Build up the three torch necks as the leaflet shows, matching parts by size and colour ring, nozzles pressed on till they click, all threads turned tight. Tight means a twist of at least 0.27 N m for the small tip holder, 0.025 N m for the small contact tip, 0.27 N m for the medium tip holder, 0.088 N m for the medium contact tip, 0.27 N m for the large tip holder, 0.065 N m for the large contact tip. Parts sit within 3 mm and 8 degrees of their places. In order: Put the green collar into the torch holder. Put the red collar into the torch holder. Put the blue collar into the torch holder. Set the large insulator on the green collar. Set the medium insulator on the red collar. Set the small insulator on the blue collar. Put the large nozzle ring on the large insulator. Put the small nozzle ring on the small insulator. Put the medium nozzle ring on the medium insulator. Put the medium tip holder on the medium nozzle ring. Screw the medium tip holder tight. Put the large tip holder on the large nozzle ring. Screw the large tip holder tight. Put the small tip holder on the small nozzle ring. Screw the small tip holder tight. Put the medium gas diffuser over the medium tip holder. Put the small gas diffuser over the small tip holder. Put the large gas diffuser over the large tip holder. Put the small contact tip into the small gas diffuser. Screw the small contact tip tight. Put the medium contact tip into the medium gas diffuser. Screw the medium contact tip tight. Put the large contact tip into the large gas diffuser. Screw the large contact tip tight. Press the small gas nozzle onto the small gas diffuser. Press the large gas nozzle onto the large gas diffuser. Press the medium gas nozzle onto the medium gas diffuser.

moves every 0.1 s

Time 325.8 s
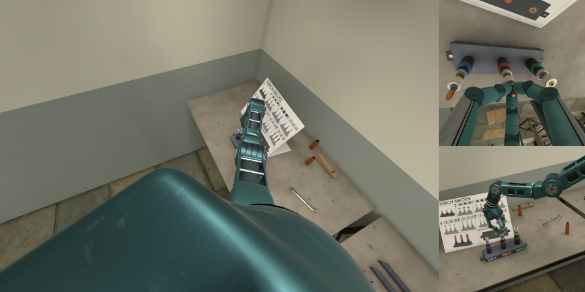C558 R539678375500597474502474403004t500490652i509505652m491505652e525612309

R500500498i489497494m510497495
Ri488497495m510497495
Ri488497495m510497495
Ri488497494m510497495
Ri488497494m510497495
Rt500505498i494499498m505499498
R500500498500499500500t500501500i500500501m501500500
R500500498500496500500t500499500i501501500m499500500
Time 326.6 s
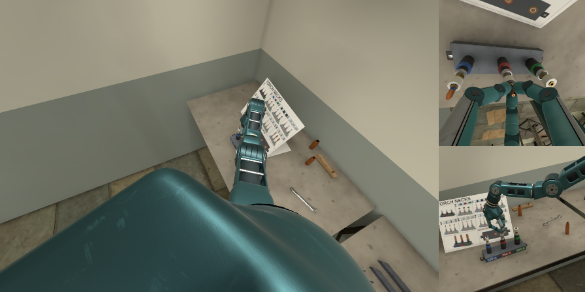C559 R539678375501597475502475403005t500489653i510506653m491505652e525613308

R500500498500491500500t500499499i501501499m499501499
R499501498499477500500t500498499i502501499m498501499
R499501498499458500500t500498500i502501500m497502500
R498500498500445500500t500498499i502501500m498501500
R498500499500441501500
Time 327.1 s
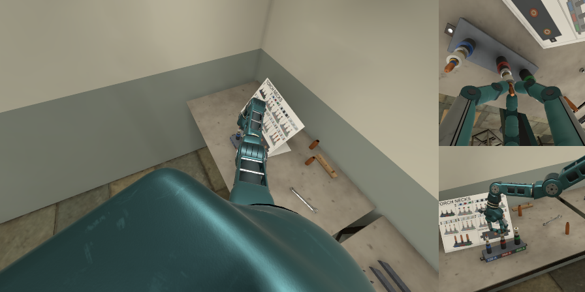C558 R539679374513596477545474415011t500486652i512507652m488507652e525612309

R499499499500441501500
R500499499500441500500t500500501i501501500
R500500498500441500500t500500501m499501501
R500499498500441501500
R501499498500442501500t500499500
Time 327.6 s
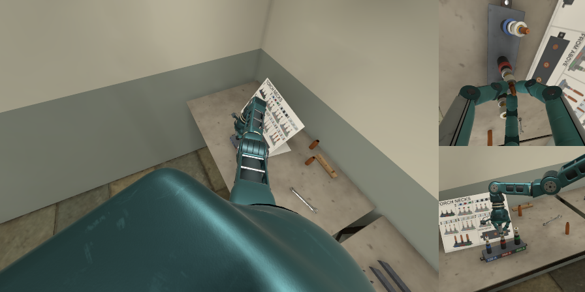C558 R539678374526597504596474514013t500485652i513508652m487507652e526609311

R501500499500442500500
R501500499500441500500
R501499499500441500500
R501500499500441500500
R501500499500441499500
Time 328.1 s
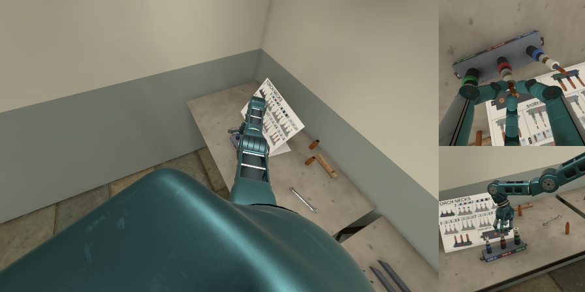C558 R540678374508596525531473591014t500484652i513508652m487508652e526606312

R501499500500441499500
R501500500499441499500
R501500501499441499500
R501500501500441500500
R500500501500441500500
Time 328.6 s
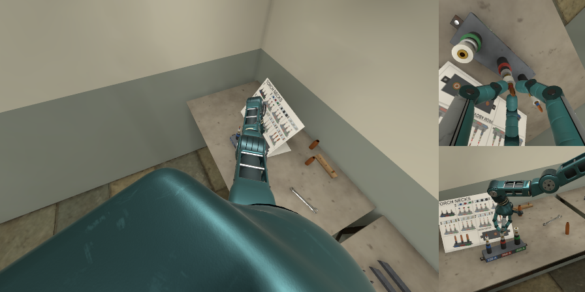C558 R540678374481596519432473568014t500484652i513508652m487508652e525607312

R500500501500441499500
R500500502500441499500
R500500502501441500500
R500500501501441500500
R500500501500442500500
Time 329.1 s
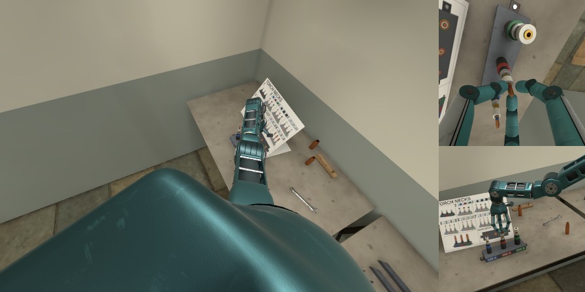C558 R540678375474596495406473480014t500484652i513508652m487508652e524611309

R499500502500444500500t500505500i496498500m504498500
R499500501501449500500
R500500501501461500500t500505500m504497500
R500500500501478500500t500499500i496498500m505497500
R500500499500495500500i496498501m501500500
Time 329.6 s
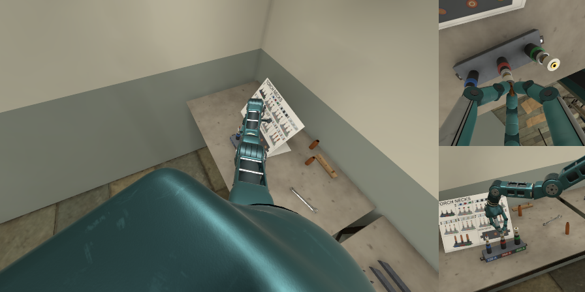C558 R540678375489597477458474413007t500487653i510506652m490506653e524612309

R500501498500509500500t500501499i499500500m502499499
R501500499500526500500t500507498i497498498m505497497
R501500499500544500500t500510496i493496494m509494494
R501500498500555500500i493496495
R501500497500559500500t500509496i493495495m510494494
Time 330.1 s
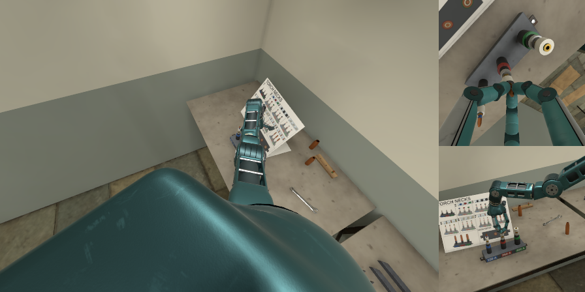C559 R540679374477597487417474451004t500488653i508505652m491505652e524612308

R501499497499560500500t500509496i492495495m511493494
R501499497499559500500t500510495m511493493
R500499497499559500500i492495495m511492493
R500499497500559500500i492495495m512492493
R499499497500559500500t500509496i492495495m511492493
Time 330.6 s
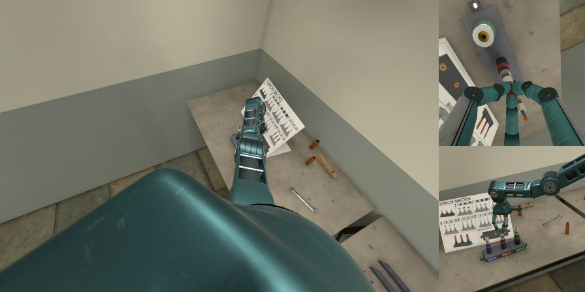C559 R540679374478596515419474553004t500489652i508505652m491505653e524609310

R499499497499559501500
R499499498499559501500
R499499498499559501500
R498499498500559501500
R498499499500559501500i491494494m511492493
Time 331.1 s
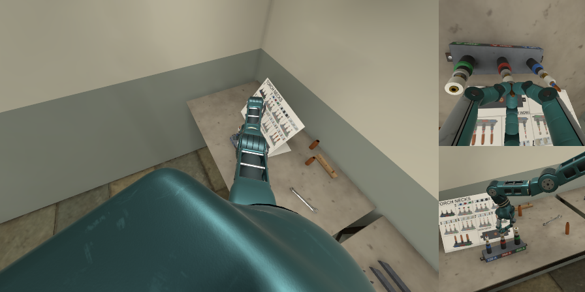C559 R539679374504596526511474596004t500489652i509505652m491505653e525606312

R498499499500559501500
R499499500500559501500
R499499500501560501500
R499499501501560501500
R499499501501560501500
